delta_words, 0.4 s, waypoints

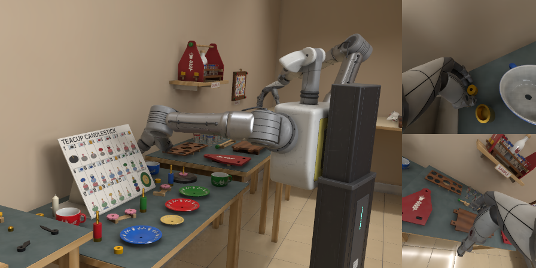R 365 239 2115, 0 100 0, -76 0 65, 104, tips 9 -10 133, 25 112 135, 7 113 135, -11 113 131. L -300 548 1827, 0 100 0, 98 0 -18, 37, tips 14 -24 134, 25 -78 135, 7 -77 135, -11 -43 71. Base. Camera 570, 1 19 98, 100 -5 0

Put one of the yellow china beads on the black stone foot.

R tipaway 0 L down 4 tipleft 1 close 12t501494500i500506500m500508500r500500500 B500500500
